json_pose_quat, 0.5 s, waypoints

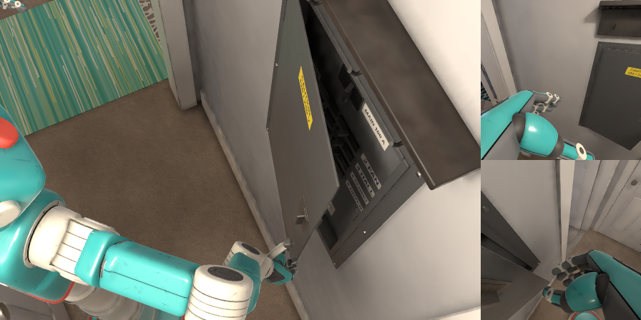R 182 -440 1265, 74 -7 -67, -51 -71 -49, 15, tips 10 18 82, 14 43 83, 3 44 82, -8 43 80, -18 45 72. L 294 103 1602, -12 -80 -59, -99 12 3, 63, tips 10 8 81, 14 -69 82, 3 -70 83, -8 -70 80, -19 -69 68. Camera -50 -417 2363, 33 12 -94, 36 -93 1
{"right": {"position": [0.182, -0.440, 1.265], "rotation": [0.125, -0.840, 0.360, -0.386], "gripper": 0.015, "thumb": [0.010, 0.018, 0.082], "index": [0.014, 0.043, 0.083], "middle": [0.003, 0.044, 0.082], "ring": [-0.008, 0.043, 0.080], "little": [-0.018, 0.045, 0.072]}, "left": {"position": [0.294, 0.103, 1.602], "rotation": [0.349, 0.597, -0.662, 0.289], "gripper": 0.063, "thumb": [0.010, 0.008, 0.081], "index": [0.014, -0.069, 0.082], "middle": [0.003, -0.070, 0.083], "ring": [-0.008, -0.070, 0.080], "little": [-0.019, -0.069, 0.068]}}

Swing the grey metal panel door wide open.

{"right": {"position": [0.212, -0.500, 1.250], "rotation": [0.268, -0.837, 0.247, -0.408], "gripper": 0.016, "index": [0.014, 0.043, 0.084]}, "left": {"position": [0.293, 0.102, 1.603], "rotation": [0.351, 0.592, -0.665, 0.290]}}
